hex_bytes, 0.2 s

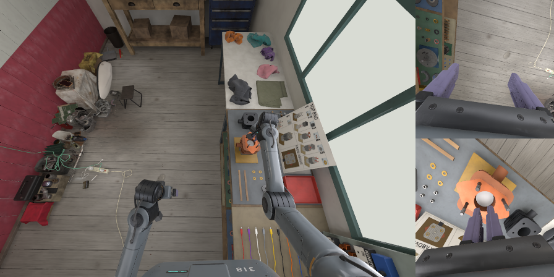R 283 766 340, 0 100 0, -70 0 72, 12. L -203 719 26, 0 100 0, -100 0 -3, 94. Base. Head -2 66. Camera 1008, 0 92 40, 100 0 0

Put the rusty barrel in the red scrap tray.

801802876800800800DE8800800800800800800000800800800800800
